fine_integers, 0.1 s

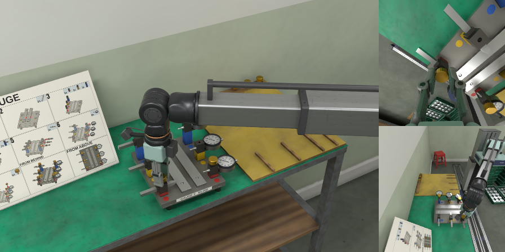R 797 -474 106, 0 0 -100, -75 -66 0, 25. Base. Camera 1103 341 926, -35 -72 -60, -89 45 -3
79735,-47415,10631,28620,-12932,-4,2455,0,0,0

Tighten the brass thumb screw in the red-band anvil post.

79734,-47415,10631,24209,-20008,-7,0,7,-2,0
